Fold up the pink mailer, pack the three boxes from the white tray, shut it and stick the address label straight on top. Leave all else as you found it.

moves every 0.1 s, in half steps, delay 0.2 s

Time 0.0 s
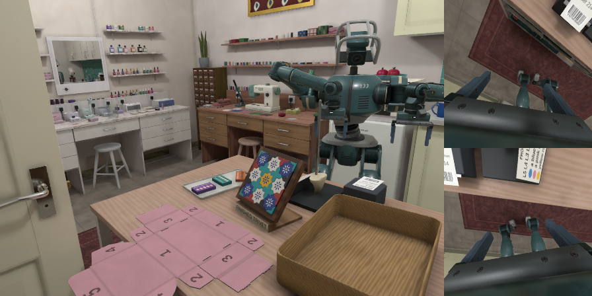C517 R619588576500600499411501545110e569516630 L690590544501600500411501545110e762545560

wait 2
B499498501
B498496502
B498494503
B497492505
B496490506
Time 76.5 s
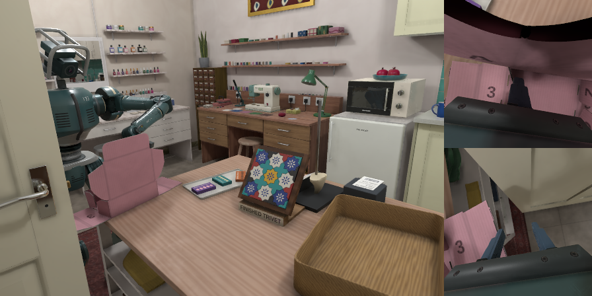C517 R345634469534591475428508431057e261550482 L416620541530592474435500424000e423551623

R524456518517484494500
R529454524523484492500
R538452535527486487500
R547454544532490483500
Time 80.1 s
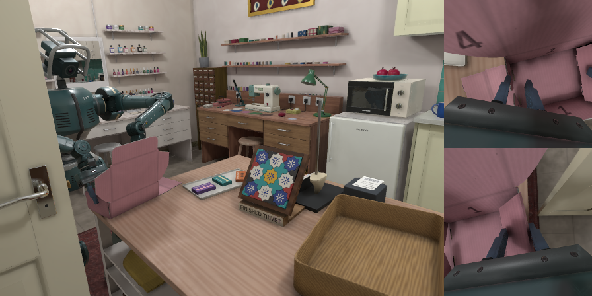C517 R381624507540587472439502421044e303540487 L414618545514597479405507469039e424547627

R489550490498502505500 L493498512521580503500
R488552488496502506490 L491498513521578501500
R488552488496502506500 L493498512522578501500
R487552486496502506500 L494502511522574501500
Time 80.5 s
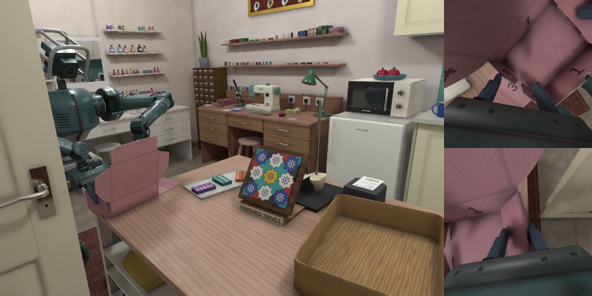C517 R380625506543585471439503421043e303541486 L412617548504599488403506522070e423546626

R487552486 L497514504514546502500
R500520491497500499497 L498524501
R496504497496500497500 L495524504
R496504495496500497470 L495526503e499504498
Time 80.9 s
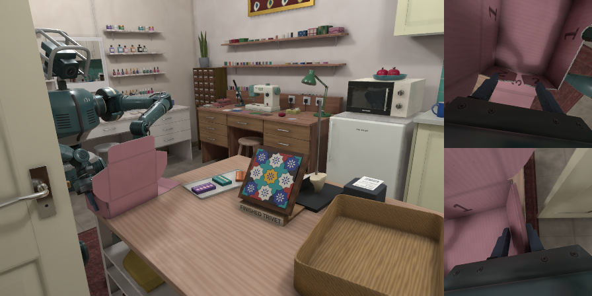C517 R379632505542585469439501421031e303544486 L411619550500600501421499561078e422547622

R498506490 L495530503
R498506492 L493532503501500502480
R501506493500500500500 L495534504
R500506491
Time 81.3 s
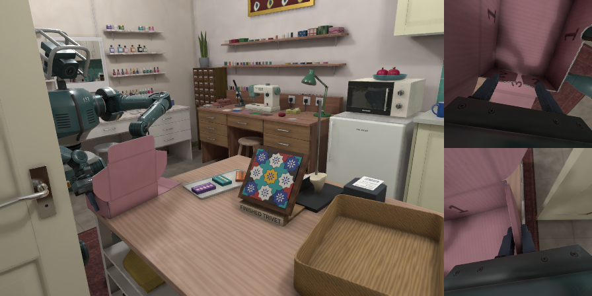C517 R378632503543584467439500421009e302546486 L410619550500600500421501562076e422547621

L498530505
R498506492 L498526505
hold
hold
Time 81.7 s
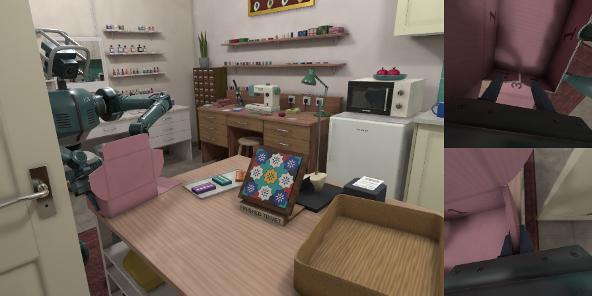C517 R378632503543584467439500420009e302546485 L410620550501600499421501561058e422547622

R497516495
R499528498500500500500
R498538501500498500500
R497546504501498502510
R497548504501498502504
R498540501
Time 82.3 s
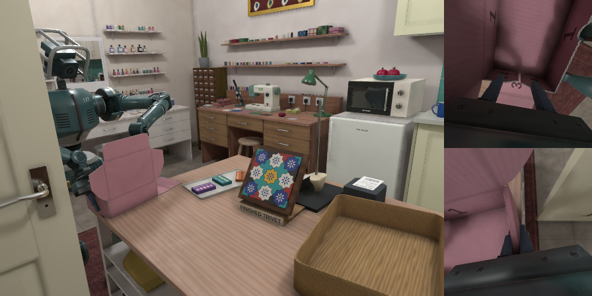C517 R378632503544584467440500420010e302546485 L410620550501600499421502561057e422547622

R497540499
R496542500
hold
hold
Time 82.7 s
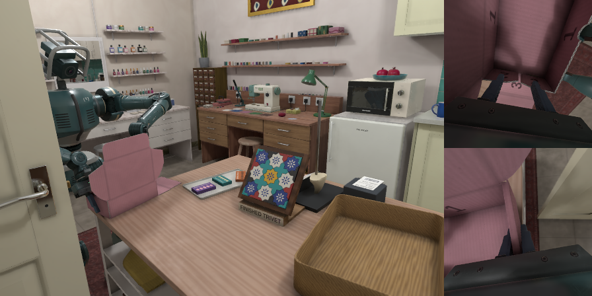C517 R378634504543585470441501419013e302546485 L410620550501600499421501561057e422548622

R499534498 L499496503
R501526497 L502472508503494501500
R503518496 L519470522500470500500
R505512496 L536488543501444502500
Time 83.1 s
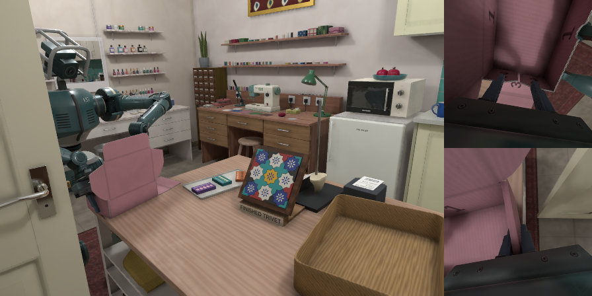C517 R378634504542586471441501419013e302546486 L409618551501600500420500560056e422546623

R505512496 L542500553501432502500e513492556
R502512495 L541502554500430500500e510492555
L541502554500430500503e508494560
R500516496496502497487 L544508557501432502500e506496559
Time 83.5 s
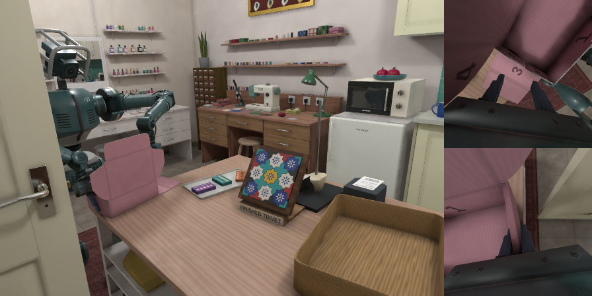C517 R378633504543585470441501419013e302546486 L417616562500600500401500516056e425544634

L558532563501432502500
L575556571500434500500
L582570576500434500500
L578568572500438500500
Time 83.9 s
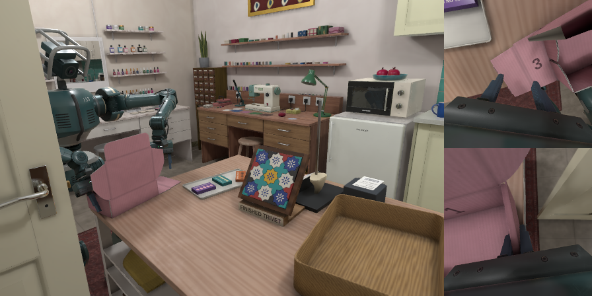C517 R378633504543585469441501419009e302546486 L428620574500600500404500471059e426545644

L559554554502452499500
L536538534502468499500e499508512
L518532514500484500500
R498516496 L504530500
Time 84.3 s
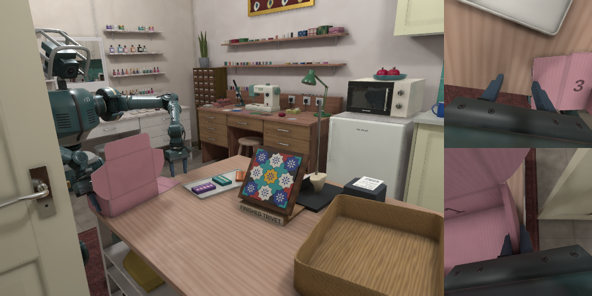C517 R378633504543585469441500419009e302546486 L442633589500600500424500434059e425552656

L498520496
hold
R498516496496500497500
hold
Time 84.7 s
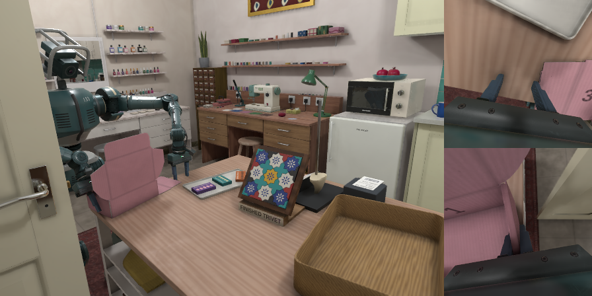C517 R378633504543585469441501420009e302546486 L443637590500600500428501431059e425553655

hold
L497506499
L495504498
L492504493
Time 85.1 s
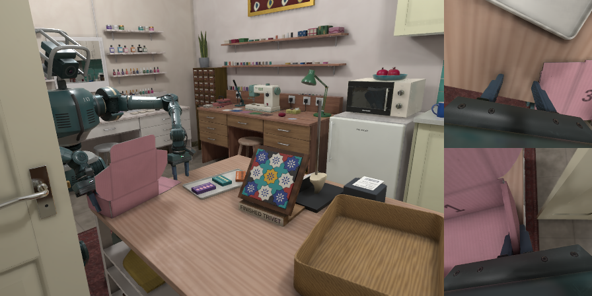C517 R378633504543585469441500420009e302546486 L443637590500600500428501431059e425553655

L489504490
L490504489
hold
hold
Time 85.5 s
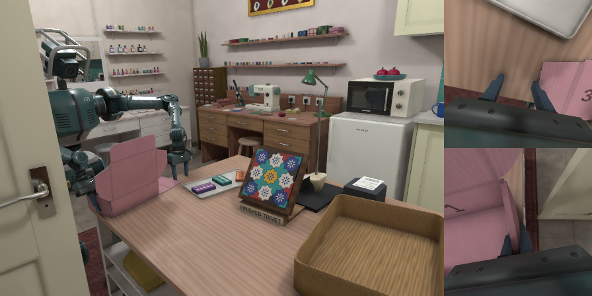C517 R378633504543585469441500419009e302546486 L443637589501600500428501431057e425553655

hold
L493502494489500490500
L495500494475500479500
L495500494463500469500
L495498494455500459500
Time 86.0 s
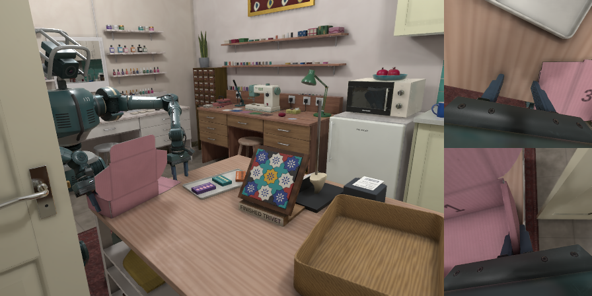C517 R378633504543585469441500419009e302546486 L443637589507600495428501430058e425553661

L488498497464480466500
L476500505484446485500
L476496505495446504500
L486490498496476515500
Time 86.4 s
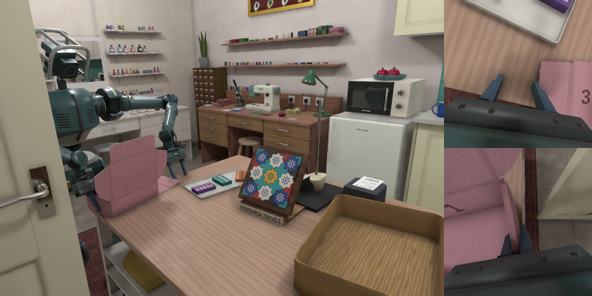C517 R378633504543585469441500419009e302546486 L442636590535590473438501421058e422556671

L493478490493502519500e498482510
L492466484491512518500
L489458476487516519500
L483454468483518521500
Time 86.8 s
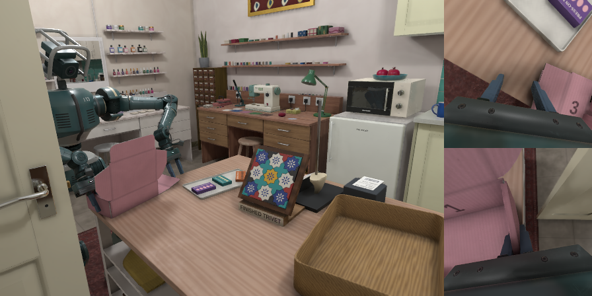C517 R378633504543585469441500419009e302546486 L440633590531592476452493413058e421554673

L474450459477516522500
L466450447469514523500
L458456438465510525500
L450462431464504526507
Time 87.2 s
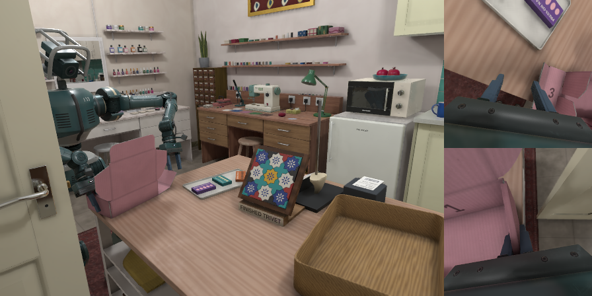C517 R378633504543585469441500419009e302546486 L437624585516591462446476419058e420552676

L451464433469502523500e506500489
L458462438477502517510
L458474438486500509500
L453496433490498502500
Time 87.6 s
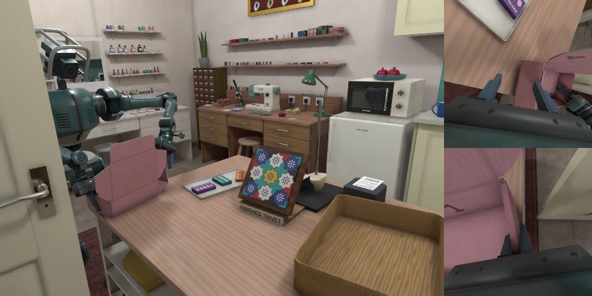C517 R378633504543585469441500419009e302546486 L427615571498580440450447431065e420552675

L452518434498498496500
L454530440507498490500
L466536456513496481500
L479538474517494474494
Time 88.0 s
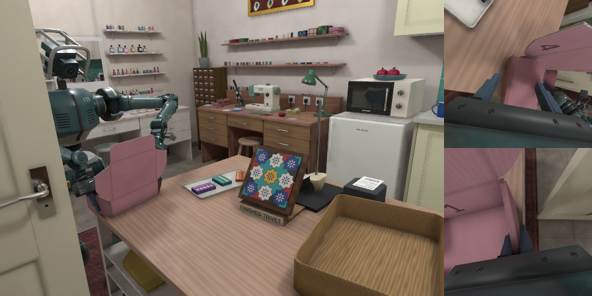C517 R378633504543585469441500419009e302546486 L416613555498576435452442434074e425555660

L490538487521494470500e505502431
L497534493526494466500
L501522497520496473500
L503512501510498489500
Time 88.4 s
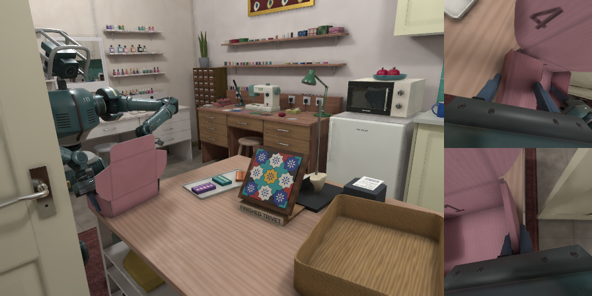C517 R378633504543585469441500419009e302546486 L411620550514582444446459427068e426556649

hold
hold
L503508501504500500482
L498508501511498495500
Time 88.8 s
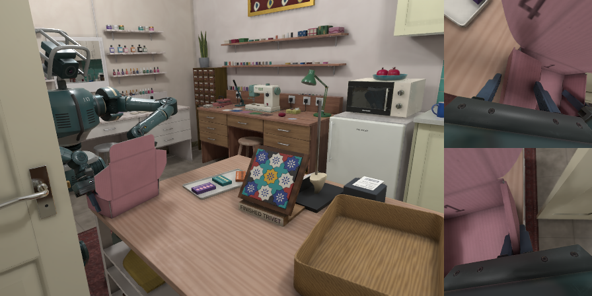C517 R378633504542585469441500419009e302546486 L411622549525583451443471423068e426556642

L494510501515498491500
L491510500519498489500
L488512499519498489493
L493518499518500492500
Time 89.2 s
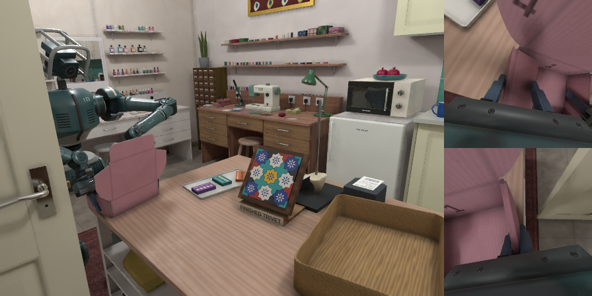C517 R378633504543585470442500419009e302546486 L410623549530585457443480420051e425555635

L497524499518502496500
L498530501516500497500
L501530502514500496493
L504530505506500495500
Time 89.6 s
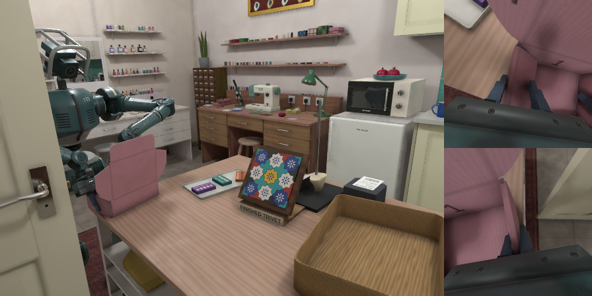C517 R378633504542585469441500419009e302546486 L409626549536588469443495418045e424555627

L502528504499502494490e497510495
L505526506494500492500e499512503
L503520505492502493490e501510506
L505514506496500495470
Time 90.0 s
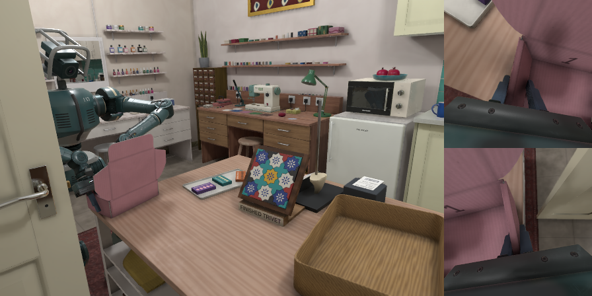C517 R378633504542585469441500419009e302546486 L410630550541587472443501418031e423557625

L507514506
L508516503
L505516502
L505516502
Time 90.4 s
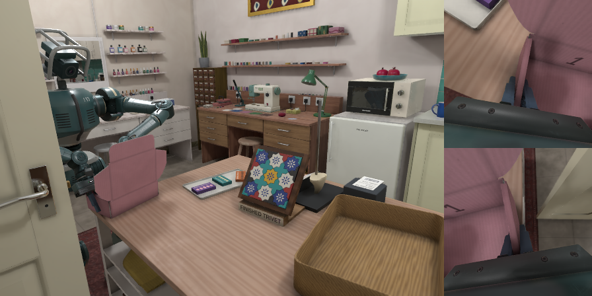C517 R378633503542585469441500420009e302546486 L412631552546583469443501418009e423558627

L505516502
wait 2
R502508499 L504508500
R502500499 L504502500
R502494499 L504494498
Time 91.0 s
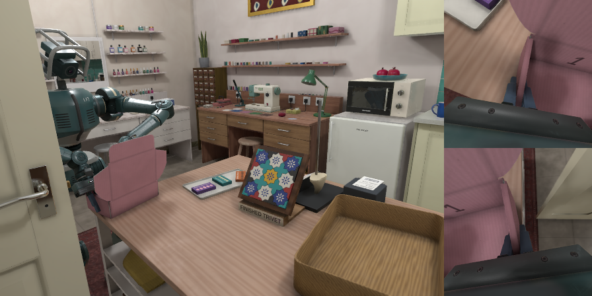C517 R378633503542585469440500420009e302546486 L412631552546583469443501418008e423558628

R502488499 L502488499
R502488499 L500490500
hold
hold
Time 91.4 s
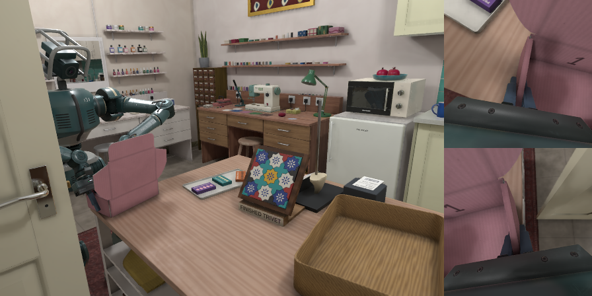C517 R378632504543585469440500420009e302545485 L412630552546583468442501418008e424557628

hold
B501501499
R500500500 B501503497
B501507493
B502511490
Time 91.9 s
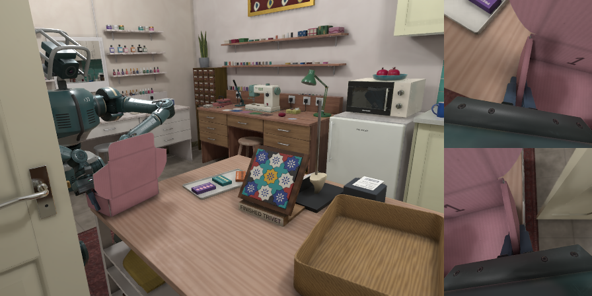C517 R378631503542585468440500420009e302545486 L413630551546583468442501419008e424557628

B502514486
B503517483
B504520480
B504523477
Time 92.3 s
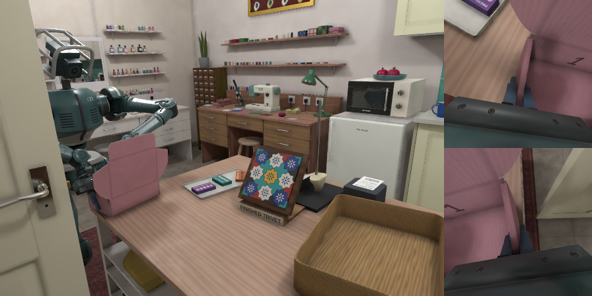C517 R378632504541585467437500422009e301545488 L414630551545583466439501421008e428557627

B504526474
B505529471
B506531469
B506533467
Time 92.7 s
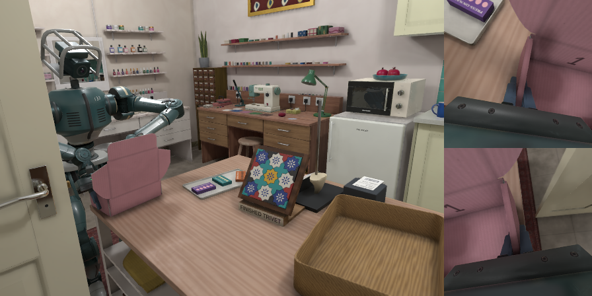C517 R378631506539585464432500427009e301545495 L418630550542583463433501425008e436557625

B507534466
B507536465
B507537464
B507537462
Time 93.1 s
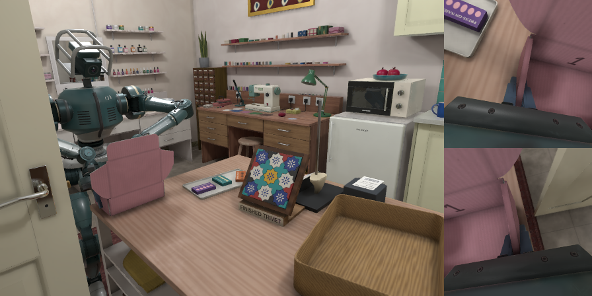C517 R379631508535585460424500435009e301545505 L423629547538583459426501433008e449557620

B507537462
B507538462
B507538463
B507537464
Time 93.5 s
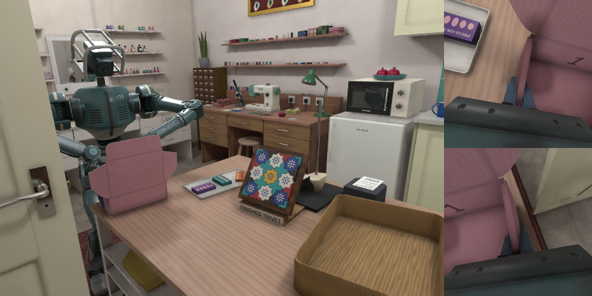C517 R380632510530585456417500444009e302545516 L428630544533583455419501442008e462557614

B507535464
B507534465
B506533467
B506531469
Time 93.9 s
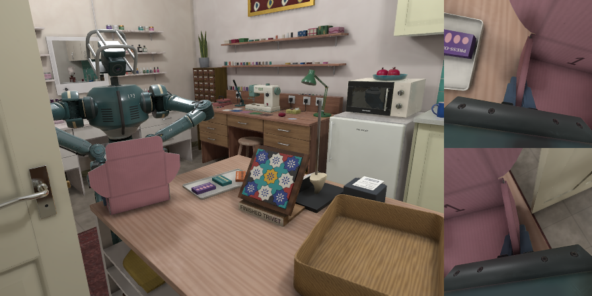C517 R381632512525585453411500454009e304545527 L433630541528583451413501451008e475557606

B505529471
B505526474
B504523477
B504521480
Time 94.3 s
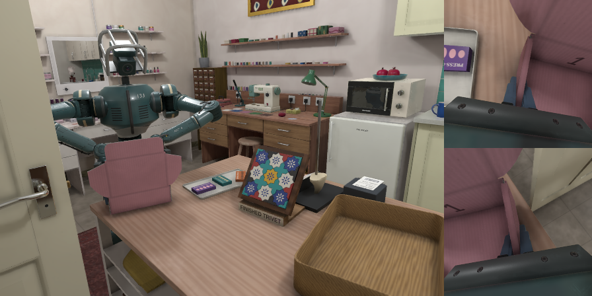C517 R383632514520585451407500463009e308545538 L437630537523583449408501461008e487557596

B503518482
B502514485
B502511489
B501508493
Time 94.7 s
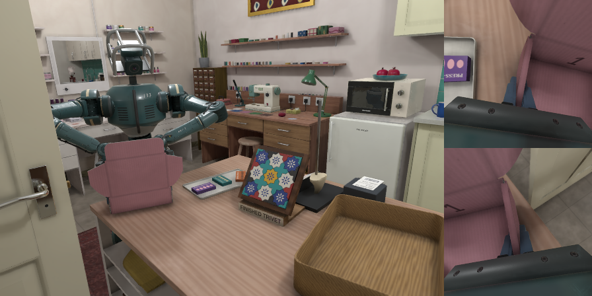C517 R384632514517585450405500468009e310545543 L439630534520583448406501466008e492557591

hold
hold
hold
hold
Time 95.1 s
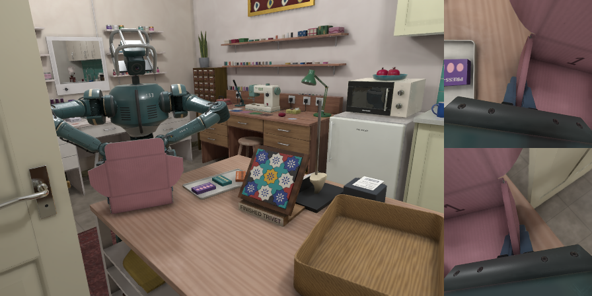C517 R384632515516585450405500469009e311545544 L440630534519583447406501467008e493557590

hold
R507500510500502500500 L508500507500502500500
R515502517 L517502512
R518504520500504500500 L520504515500502500500
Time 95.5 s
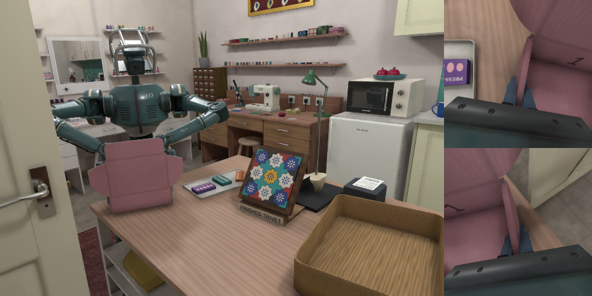C517 R384632515516585450405500469009e311545544 L440630534519583447406501467008e493557590

R516506521 L518506514500502500500
R511508515500502500500 L511508510500502500500
R506508508 L507510506
R501506502 L503506501
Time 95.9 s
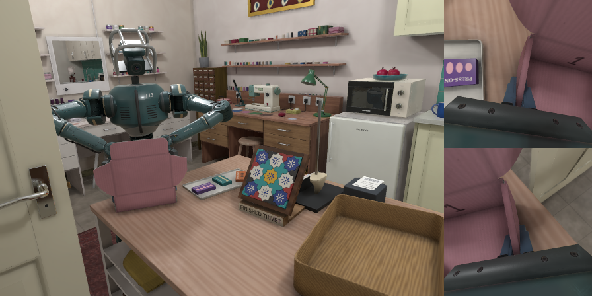C517 R388633519515585449404500472009e315546543 L444631537518583447405501470008e497557593

hold
R500504500
hold
R500504500498500501508 L502506499500500500508
R500508500 L502510499
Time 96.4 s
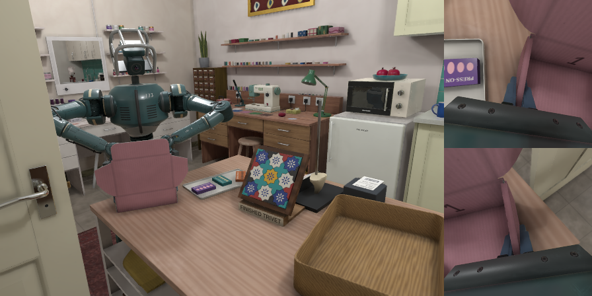C517 R388633520515585450404500472009e316547543 L444631538517583447405501470008e498557594

R500512500 L503518501
R497516499 L504524503
R497520499 L504528503
R496524500 L504530505
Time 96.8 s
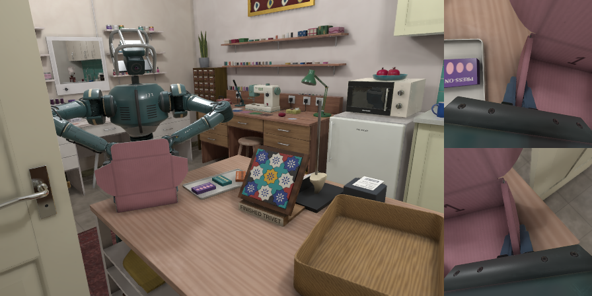C517 R388633520514585450404500472009e316547543 L444632538517583447404501471009e498558594

R496526500 L506532504
R496526500
hold
hold
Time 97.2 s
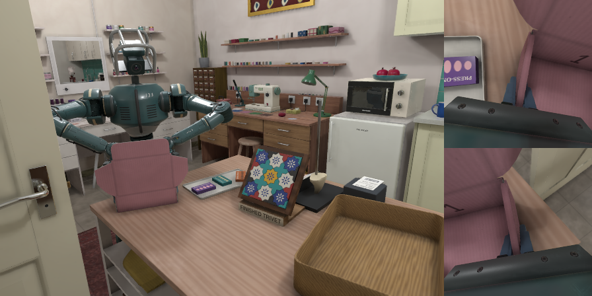C517 R388634520515585450404500472010e316548543 L444633538517584448405501470009e498559594

hold
hold
hold
R493532499 L508534503
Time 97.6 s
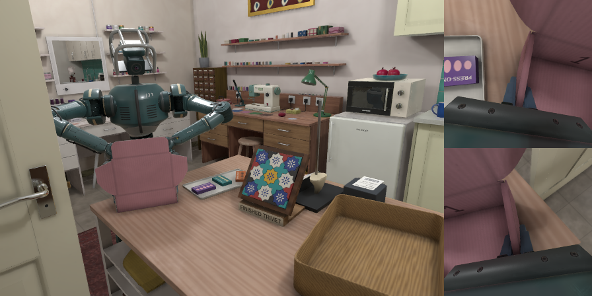C517 R388634520515585450404500472010e316548543 L444634538517584448405501470009e498559594

R493538499 L508540503e498518501
R493540499 Le496520500
L508540503
R493538499496500500500
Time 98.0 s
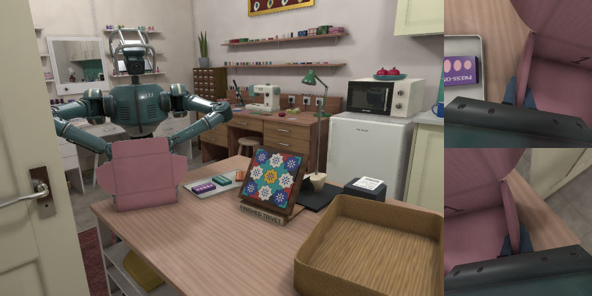C517 R388634520515586451404501472010e316548543 L444634538516584449405500470009e498558594

hold
hold
R495526498496500500515 L507528501495500498514
R498516496 L505518497
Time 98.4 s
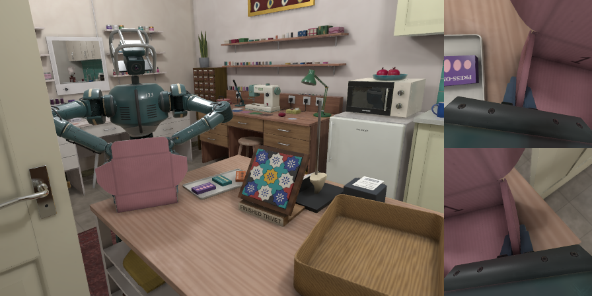C517 R388634520515586451404501472010e316548543 L444634538516584449405500470009e498558594

R500504496 L505506496
R501496493 L503496492
R502496495 L503496492
R501492497 L500494496495500498500e498490496
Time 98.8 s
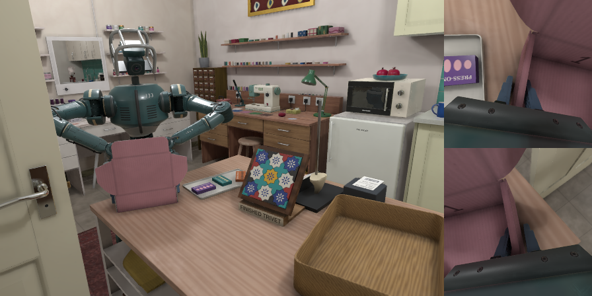C517 R388634520514586451404500472025e316547543 L444633538517584449405501470023e498558594

R499468503 L499472503
R498438505 L498446505499502498540
R497426508504500500500 L499434507505512497540
R495428509513500505500 L499434507511524495540
